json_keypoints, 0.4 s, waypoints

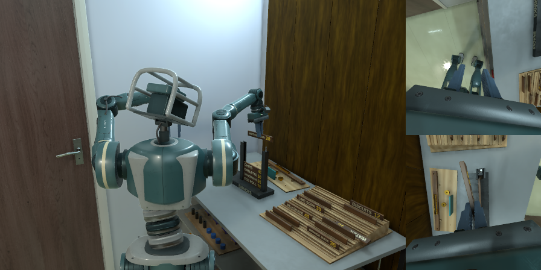R 545 -446 318, -14 -12 -98, -64 76 0, 7. L 416 -10 369, 0 0 -100, 0 -100 0, 36. Base. Camera -1221 -121 918, 95 -2 -32, -2 -100 -1
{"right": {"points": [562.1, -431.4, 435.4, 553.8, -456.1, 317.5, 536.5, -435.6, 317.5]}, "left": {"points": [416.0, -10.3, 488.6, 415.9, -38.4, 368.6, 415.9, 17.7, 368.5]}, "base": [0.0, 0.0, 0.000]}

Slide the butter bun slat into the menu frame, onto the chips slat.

{"right": {"points": [576.3, -421.9, 406.5, 564.1, -441.4, 288.2, 553.6, -424.3, 288.2]}, "left": {"points": [416.0, -10.8, 488.5, 415.8, -38.8, 368.5, 415.9, 17.3, 368.5]}, "base": [0.1, 0.2, 0.000]}
